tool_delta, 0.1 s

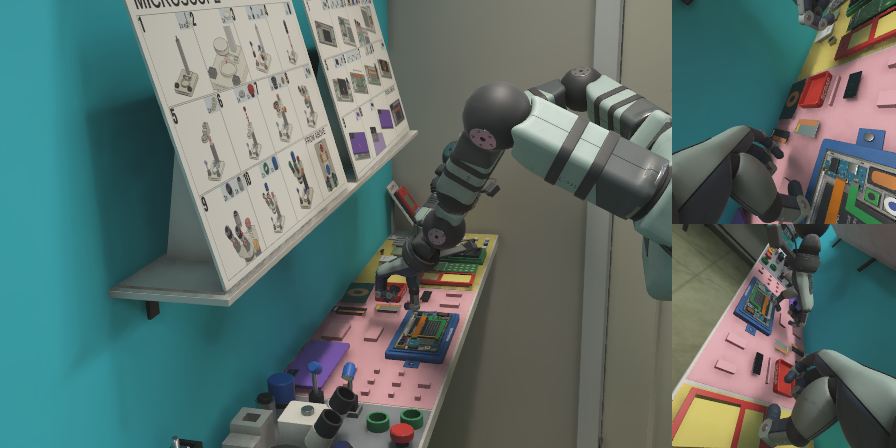R 171 517 1511, -2 100 1, -71 -1 -71, 18, tips 13 18 91, 14 61 91, 5 36 62, -8 34 55. L 82 553 1325, -8 100 2, 72 7 -69, 20, tips 14 -17 91, 14 -62 91, 5 -36 62, -8 -34 55. Base. Camera 591, -1 28 96, 100 5 0

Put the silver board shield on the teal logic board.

R504478492500501518500t500501500i500500500m500500500r500500500 L506492501501500518499t500500500i500500500m500500500r500500500 B500500500
